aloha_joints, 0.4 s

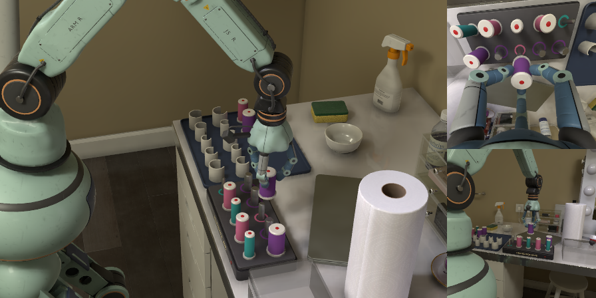R joints 19 27 105 5 41 -79, 444 -154 151, -1 1 -100, 54 84 1, 30, tips 0 -23 146, 20 12 146, -20 11 146. Torso joints 271. Base. Camera 88 -1325 1101, 17 79 -58, 98 -22 0
[0.326, 0.474, 1.829, 0.082, 0.715, -1.386, 0.21, 0.000, -0.023, 0.146, 0.020, 0.012, 0.146, -0.020, 0.011, 0.146, 0.271, 0.000, 0.000, 0.000]

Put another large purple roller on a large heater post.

[0.433, 0.505, 1.796, 0.085, 0.717, -1.485, 0.10, 0.000, -0.013, 0.142, 0.007, 0.003, 0.140, -0.005, 0.004, 0.140, 0.271, 0.000, 0.000, 0.000]
